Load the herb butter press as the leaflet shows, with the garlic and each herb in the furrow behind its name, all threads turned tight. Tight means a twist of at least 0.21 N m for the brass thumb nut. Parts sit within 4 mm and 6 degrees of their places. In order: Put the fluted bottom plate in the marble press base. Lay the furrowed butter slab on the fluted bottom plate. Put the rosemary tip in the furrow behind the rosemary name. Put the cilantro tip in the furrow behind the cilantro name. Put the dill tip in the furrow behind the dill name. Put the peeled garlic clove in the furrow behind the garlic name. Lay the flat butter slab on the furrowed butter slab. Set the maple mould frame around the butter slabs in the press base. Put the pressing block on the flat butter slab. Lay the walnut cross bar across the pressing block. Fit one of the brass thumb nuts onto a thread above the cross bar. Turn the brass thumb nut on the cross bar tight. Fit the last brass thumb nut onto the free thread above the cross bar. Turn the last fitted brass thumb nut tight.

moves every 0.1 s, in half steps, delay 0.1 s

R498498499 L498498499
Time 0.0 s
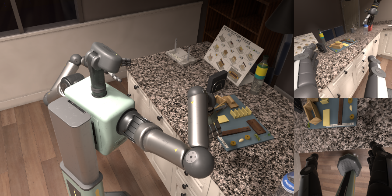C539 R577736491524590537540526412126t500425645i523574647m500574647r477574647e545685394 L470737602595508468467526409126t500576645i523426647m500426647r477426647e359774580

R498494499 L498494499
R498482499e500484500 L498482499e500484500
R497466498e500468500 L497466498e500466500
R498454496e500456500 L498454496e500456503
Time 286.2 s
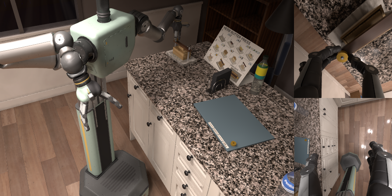C539 R460685449539590480417526451126t500425645i523574647m500574647r477574647e359635471 L562764761500600500471500404023t500520645i523487644m500479647r477404635e522717684

L501496498503604499500r500506504
L501496498503604499500
L502496497501606498500e497468524
L502496497500606500500
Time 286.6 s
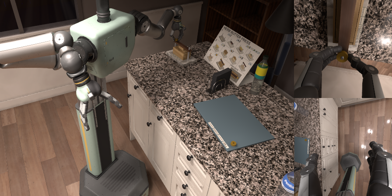C539 R460685450539590480417526451126t500425645i523574647m500574647r477574647e359635471 L561764762500600501407501464023t500520645i523489644m500479647r477414642e521712688

L503496495500604500500
L503496495501606498500
L502496494501608498500
L502498494503606499500
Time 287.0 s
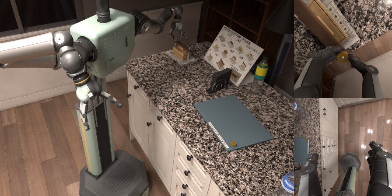C539 R459685450539590480417526451126t500425645i523574647m500574647r477574647e359635471 L561764762500600500405500532023t500520645i523489644m500479647r477415643e520706692

L502498494503606499500
L502498494500604500500
L502498494500606500500
L500498493501606498500
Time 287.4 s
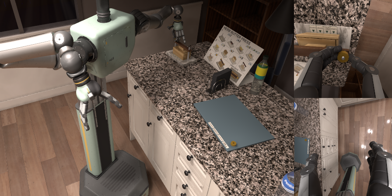C539 R459685450539590480417526451126t500425645i523574647m500574647r477574647e359635471 L562764762500600500457500590023t500522646i523489644m500481647r477415643e518698697

L500498493503606499500
L502498494503606499500m500508498
L500498493500598500500t500487496
L500498493500560500500
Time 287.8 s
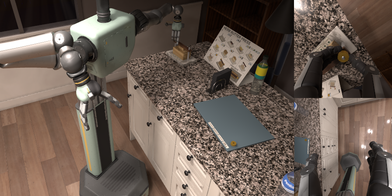C539 R459685450539590480417526451126t500425645i523574647m500574647r477574647e359635471 L562764762500600501534499594023t500522646i523489644m500481647r477415643e517692699

L500498496500522500500
hold
L500498493
hold
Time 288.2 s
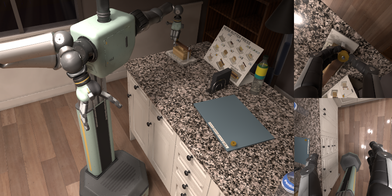C539 R459685450539590480417526451126t500425645i523574647m500574647r477574647e359635471 L562764762500600500551500586023t500522646i523489644m500481647r477415643e518690700

hold
L499496494500500500500
hold
hold
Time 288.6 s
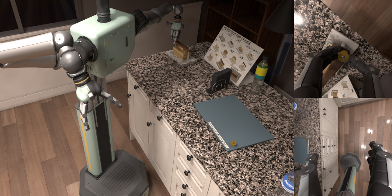C539 R459685450539590480417526451126t500425645i523574647m500574647r477574647e359635471 L562763762500600500552500585023t500522646i523489644m500481647r477415643e518690700

hold
Lt500489496m500507498
Lt500495499m500503499r500498499
L500498493t500501500m500499500r500499500
Li500499500
Li500498500m500499500
Lt500499499m500498500r500501500
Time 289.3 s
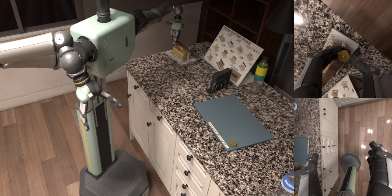C539 R459685449539590480417526451126t500425645i523574647m500574647r477574647e359635471 L562763761500600500552500585027t500525646i523488644m500480647r477415642e518690700

Lt500500499i500496500m500497500r500499499
Lt500503499i500491501m500494500r500495497
Lt500507499i500487502m500492500r500489493
Lt500507499i500489502r500488492
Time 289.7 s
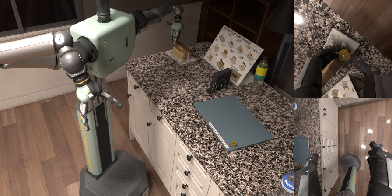C539 R460685450539590480416526451126t500425645i523574647m500574647r477574647e359635471 L562763761500600500552500585032t500527646i523484645m500477647r477414642e518690700

Lt500503499i500492501
Lt500500499r500495496
L500498500500496500500t500498500r500496497
L500498500500460500500r500496497
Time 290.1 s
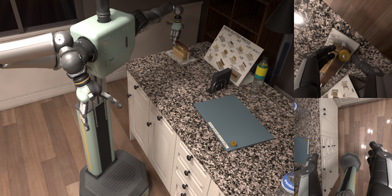C539 R460685449539590480417526451126t500425645i523574647m500574647r477574647e359635471 L562763761500600500551500586043t500532645i523473646m500471647r477404635e518690700

L498498499500416500500r500496496
L497498498498394499500r500496496
L497498498498390499500r500497497e501526491
L500496500497386501500m500501499
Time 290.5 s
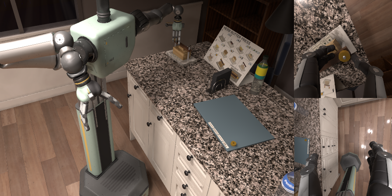C539 R460685449539590480417526451126t500425645i523574647m500574647r477574647e359635471 L562764761500600500502500600042t500530645i523472646m500470647r477399631e518692699

L500498500497388501500e506530487
L498498499499390502500
L498498499499388502500
L498496499500386500500
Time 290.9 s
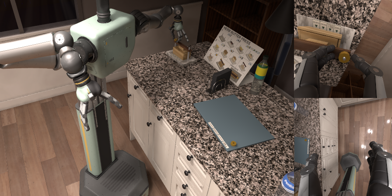C539 R460685450539590480417526451126t500425645i523574647m500574647r477574647e359635471 L562764761500600500427500568041t500530645i523472646m500471646r477398629e518699696

L497498498498388499500
L498498499498390499500
L497498501497390501500
L498498499499426502500
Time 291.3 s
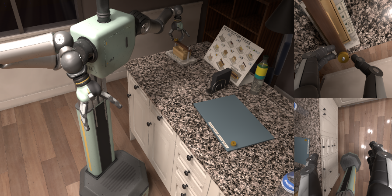C539 R460685449539590480417526451126t500425645i523574647m500574647r477574647e359635471 L562763761501600500402501478041t500530645i523472646m500471646r477398629e521709690

L498498499502472501500
hold
hold
L497496505t500499500i500501500
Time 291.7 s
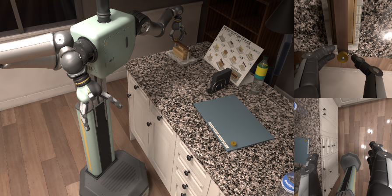C539 R460685449539590480417526451126t500425645i523574647m500574647r477574647e359635471 L562763761500600501410500456041t500530645i523472646m500471646r477398629e521711689

L494496510t500496500i500504500m500504500
L495496508t500492500i500508500m500507500
L496498502t500490500i500510500m500510500
Lt500488500i500511500m500511500
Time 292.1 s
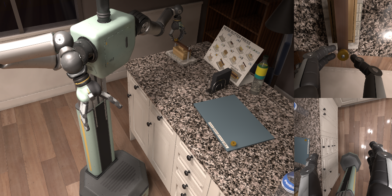C539 R460685449539590480417526451126t500425645i523574647m500574647r477574647e359635471 L561763763500600501410500457035t500527645i523475647m500474646r477398629e521709690

Lt500489500i500510500m500511500
Lt500493497i500504498m500505498r500502502
Lt500485493i500508496m500512495r500505504
Lt500479489i500511494m500518492r500506505
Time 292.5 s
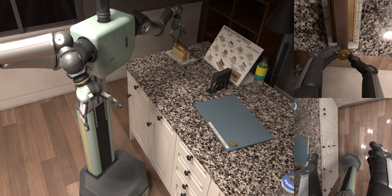C539 R460685449539590480417526451126t500425645i523574647m500574647r477574647e359635471 L561763763500600501410500457023t500520646i523487646m500479648r477398629e521709690

L500498500500504500500r500506505
L500498500500522500500t500478490i500511496m500521492r500506505
L502496501500540500500r500507505
L503496499501550498500r500507504
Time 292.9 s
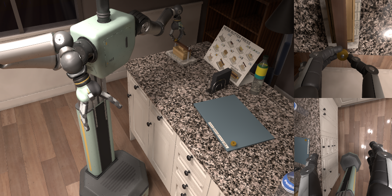C539 R460685449539590480417526451126t500425645i523574647m500574647r477574647e359635471 L561763763500600500407500463022t500519644i523490644m500479646r477405635e520709691

L503498499501552498500r500507504
L503496499500552500500i500509496m500521492r500507504
L501496498500552500500r500507504
L503498499501552498500m500522492r500507504
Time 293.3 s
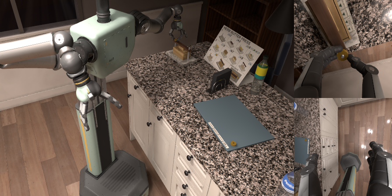C539 R459685449539590480417526451126t500425645i523574647m500574647r477574647e359635471 L561763763500600500400500504022t500519644i523492643m500479647r477415641e519704694

L504496498503552499500t500478490i500503499m500523491r500507503
L504496498502540501500i500498501
L504498498500526500500
L501498498500500500500
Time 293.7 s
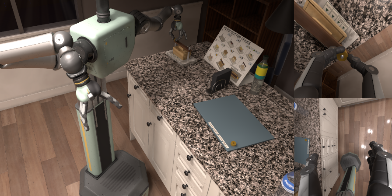C539 R459685450539590480417526451126t500425645i523574647m500574647r477574647e359635471 L561763763500600501406500533022t500519644i523495642m500479647r477422645e519702695

hold
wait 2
L501498498
hold
L501498498500508500500t500475488i500502500m500527488
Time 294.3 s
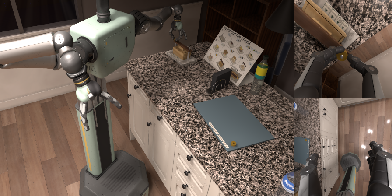C539 R459685450539590480417526451126t500425645i523574647m500574647r477574647e359635471 L561763763500600500406500533022t500518644i523495642m500479647r477423645e519702695

L502498497500520500500
L502498497502528501500m500528488
L502498497502532501500
L500498496500524500500
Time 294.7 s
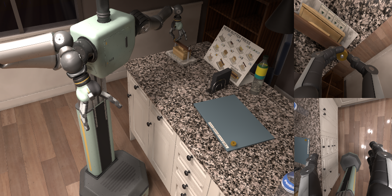C539 R459685450539590480417526451126t500425645i523574647m500574647r477574647e359635471 L561763763500600501411499546021t500518644i523494643m500479647r477423645e519701696

L500500496500512500500
hold
hold
L499500494500504500500
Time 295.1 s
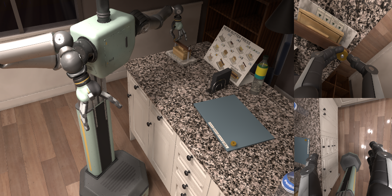C539 R459685450539590480417526451126t500425645i523574647m500574647r477574647e359635471 L562763763500600501415499553021t500518644i523493643m500479647r477423645e518699696

L499500494500518500500
L499500494500530500500
L499500494500524500500
hold
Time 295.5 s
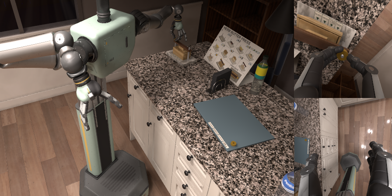C539 R460685450539590480417526451126t500425645i523574647m500574647r477574647e359635471 L562763763500600500423500564021t500518644i523492643m500479647r477423645e518698697

hold
L499496497500500500500
hold
hold
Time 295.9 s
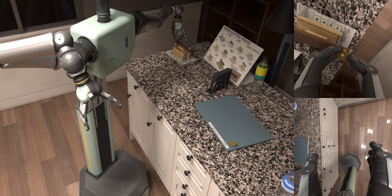C539 R460685450539590480417526451126t500425645i523574647m500574647r477574647e359635471 L562763763500600500423500564021t500518644i523492644m500479647r477423645e518698697

hold
L499498497500500500500
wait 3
Lt500476489i500505499m500526488
L498498496t500488495i500503499m500513495
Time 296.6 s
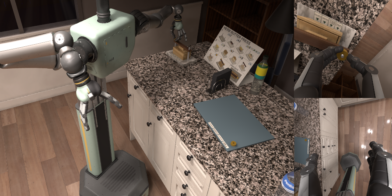C539 R460685450539590480417526451126t500425645i523574647m500574647r477574647e359635471 L562763763500600500423500563021t500518644i523492644m500479647r477423645e518698697

L497498493503506499500t500501500i500501500m500500501
L497500493i500499500m500499500
hold
Lt500499499i500498500m500500499
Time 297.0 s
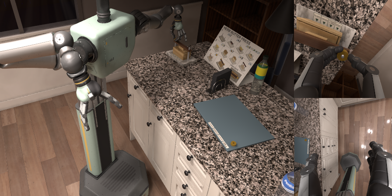C539 R460685449539590480416526451126t500425645i523574647m500574647r477574647e359635471 L562763763500600501424499565026t500521645i523491644m500477647r477423645e518699697

Lt500500499i500497500m500499499r500498499
Lt500504500i500492501m500495500r500495498
Lt500510500i500485502m500491500r500488494
Lt500513500i500484502r500486492
Lt500508501i500487502m500496500r500487492
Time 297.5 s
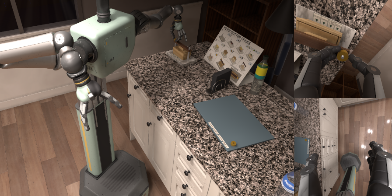C539 R460685450539590480417526451126t500425645i523574647m500574647r477574647e359635471 L562763763500600501424499565034t500524644i523483645m500473647r477417643e518699697

Lr500488492
Lm500501500r500491493
Lr500493494
Lt500499500i500499500
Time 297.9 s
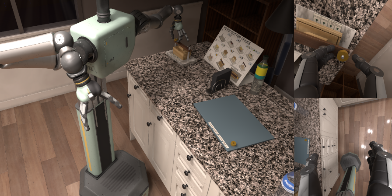C539 R460685449539590480417526451126t500425645i523574647m500574647r477574647e359635471 L562763763500600501424499565046t500532645i523471647m500469647r477401632e518699697

L498486499504500498500
L499468497508500495500
L499458494512500493500e519532477
L498454496515500491500e537554457
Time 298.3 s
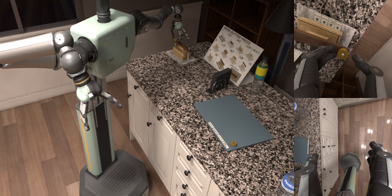C539 R460685450539590480417526451126t500425645i523574647m500574647r477574647e359635471 L562760763502600504424499565045t500532645i523470647m500469647r477398629e518700696

L496456495515498491500e549554446
L497456493515498491500e548540450
L496460488515498488500e544546442
L494462480516496486500e537554434
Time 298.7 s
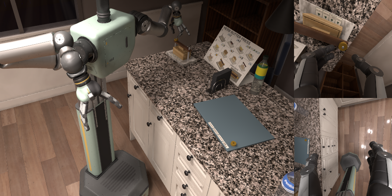C539 R460685449539590480416526451126t500425645i523574647m500574647r477574647e359635471 L562751762509598516424497565045t500532645i523470647m500469647r477398629e528710686

L496460473515494484500e536548433
L498462463516494479500e538540429
L499472450516492472500e541540417
L499482438512488467500e540538404
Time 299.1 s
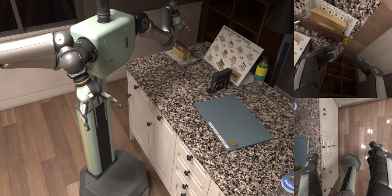C539 R460685449539590480416526451126t500425645i523574647m500574647r477574647e359635471 L562742755523593529421501561045t500532645i523470647m500469647r477398629e539723666

L498490432507488467500e538532399
L497494430507488467500e544518398
L498496432507488467500
L499498442504492472500
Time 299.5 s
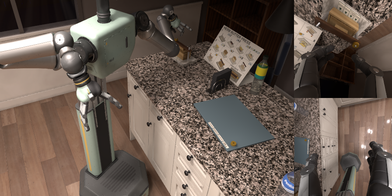C539 R460685449539590480416526451126t500425645i523574647m500574647r477574647e359635471 L563740740543582537418518555045t500532645i523470647m500469647r477398629e549726644

L500500460501494479500
L498502480500496488500
hold
L496500502
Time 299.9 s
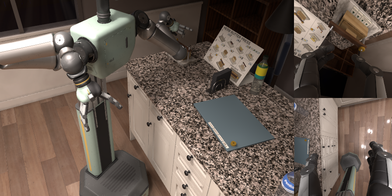C539 R460685449539590480416526451126t500425645i523574647m500574647r477574647e359635471 L564740732552575540419528552045t500532645i523470647m500469647r477398629e554723636

hold
hold
B503496500
B509486500
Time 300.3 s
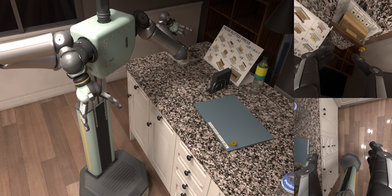C539 R460685449539590480417526451126t500425645i523574647m500574647r477574647e359635471 L563740732552575540419528552045t500532645i523470647m500469647r477398629e554723636

B518474500
B526463500
B530457500
B531454500
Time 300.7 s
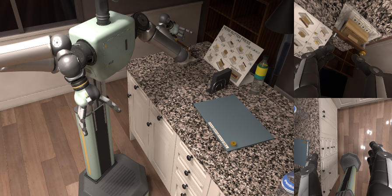C539 R459684439539590480417525451126t500425645i523574647m500574647r477574647e359635459 L563741722552576540419528552045t500532645i523470647m500469647r477398629e555722624

B529457500
B524465500
B516477500
B507490500
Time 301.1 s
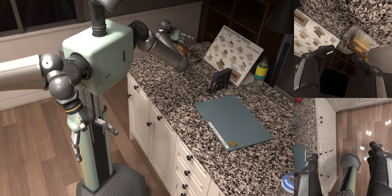C539 R458686412539590481417526452126t500425645i523574647m500574647r477574647e358635437 L562739696552575541419528552045t500532645i523470647m500469647r477398629e553723602

hold
hold
hold
hold
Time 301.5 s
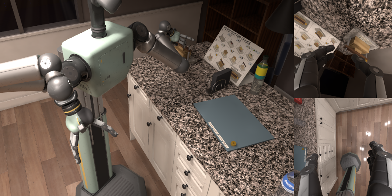C539 R458684413539590480417526451126t500425645i523574647m500574647r477574647e358635434 L562740696552575540419528552045t500532645i523470647m500469647r477398629e553723600

hold
hold
hold
hold
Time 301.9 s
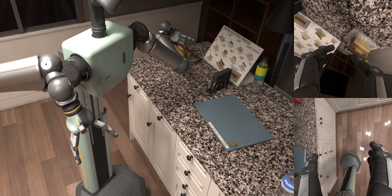C539 R459685411539590481416526451126t500425645i523574647m500574647r477574647e358635434 L563740694552575540419528552045t500532645i523470647m500469647r477398629e553723599

hold
L507502485496498500500
L517502461492494497500
L532504435488492497500
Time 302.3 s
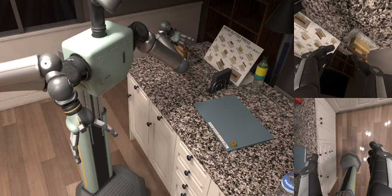C539 R458685412539590480417526451126t500425645i523574647m500574647r477574647e358635434 L563740693552576539419529551045t500532645i523470647m500469647r477398629e553723598

L541508417483490496500
L545510408479488496500e490516423
L547510407477486495500e484516424
L547510407479486496500e475518427
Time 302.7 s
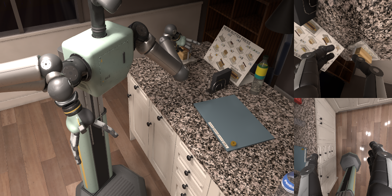C539 R459685411539590480416526451126t500425645i523574647m500574647r477574647e358635434 L571742676551579535416536541045t500532645i523470647m500469647r477398629e551727583

L548510405479488496500e467520432
L550510404478488498500e464522437
L547510407478486498500e462520448
L547510404478486498500e461520454
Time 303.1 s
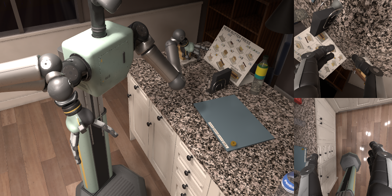C539 R458685411539590480416526451126t500425645i523574647m500574647r477574647e358635434 L582745655549583527413543525045t500532645i523470647m500469647r477398629e544732568

L547512404478486498500e459520460
L543514406479484499500e458520469
L542514404480484502500e461516475
L541516403480486502500e460518484
